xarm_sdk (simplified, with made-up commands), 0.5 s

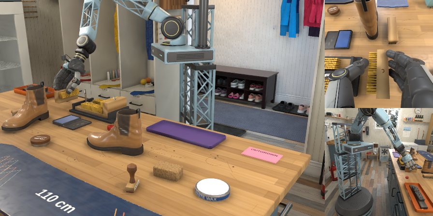R 726 278 97, 47 44 -76, 61 -79 -8, 52, tips 0 -40 176, 30 27 178, 0 35 178, -30 37 178. Base. Camera 648 2029 530, -23 -92 -31, -97 25 -1
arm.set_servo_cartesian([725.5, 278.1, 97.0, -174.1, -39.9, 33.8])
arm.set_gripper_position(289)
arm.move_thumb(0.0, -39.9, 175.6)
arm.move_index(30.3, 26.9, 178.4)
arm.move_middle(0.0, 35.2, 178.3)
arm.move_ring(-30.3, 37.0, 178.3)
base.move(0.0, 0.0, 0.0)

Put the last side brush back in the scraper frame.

arm.set_servo_cartesian([667.6, 336.7, 167.2, -175.6, -39.8, 35.1])
arm.set_gripper_position(205)
arm.move_thumb(0.0, -25.6, 172.2)
arm.move_index(30.3, 17.9, 175.9)
arm.move_middle(0.0, 28.2, 176.2)
arm.move_ring(-30.3, 28.3, 176.9)
